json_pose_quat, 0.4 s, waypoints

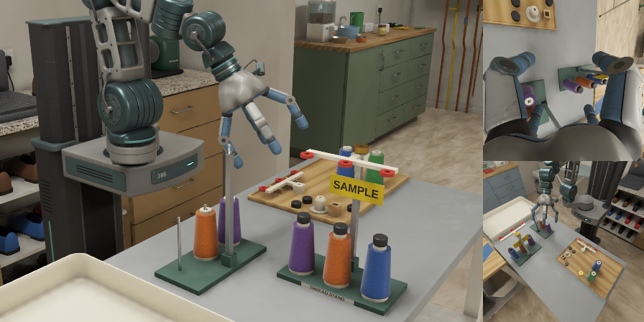R 518 -52 1046, 48 22 -85, 64 -74 18, 136, tips 0 -77 158, 78 0 158, 0 78 158, -77 0 157. Base. Camera 1130 -1015 1398, -55 77 -33, 81 58 1
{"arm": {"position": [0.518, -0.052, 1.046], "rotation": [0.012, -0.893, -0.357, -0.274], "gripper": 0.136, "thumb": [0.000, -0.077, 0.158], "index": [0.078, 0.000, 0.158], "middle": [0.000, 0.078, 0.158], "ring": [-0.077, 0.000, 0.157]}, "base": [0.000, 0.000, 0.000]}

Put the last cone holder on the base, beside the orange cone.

{"arm": {"position": [0.548, 0.024, 1.090], "rotation": [0.014, -0.889, -0.356, -0.286], "gripper": 0.102, "thumb": [0.000, -0.058, 0.158], "index": [0.060, 0.000, 0.158], "middle": [0.000, 0.060, 0.158], "ring": [-0.058, 0.000, 0.158]}}
